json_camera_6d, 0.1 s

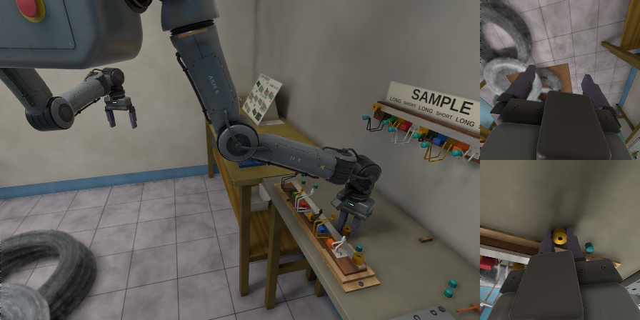R 334 213 785, -1 89 46, 70 33 -64, 27. L -526 -159 1142, 0 89 46, 99 7 -13, 94. Base. Camera 1387, 0 -89 -46
{"right": {"position": [0.334, 0.213, 0.785], "rotation": [0.719, -0.316, 0.619, 0.695, 0.333, -0.637], "gripper": 0.027}, "left": {"position": [-0.526, -0.159, 1.142], "rotation": [0.146, -0.455, 0.878, 0.989, 0.069, -0.129], "gripper": 0.094}, "base": [0.000, 0.000, 0.000]}

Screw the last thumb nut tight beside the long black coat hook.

{"right": {"position": [0.334, 0.212, 0.785], "rotation": [0.718, -0.317, 0.619, 0.696, 0.333, -0.637], "gripper": 0.000}, "left": {"position": [-0.526, -0.159, 1.142], "rotation": [0.146, -0.455, 0.878, 0.989, 0.069, -0.128], "gripper": 0.094}, "base": [0.000, 0.000, 0.000]}
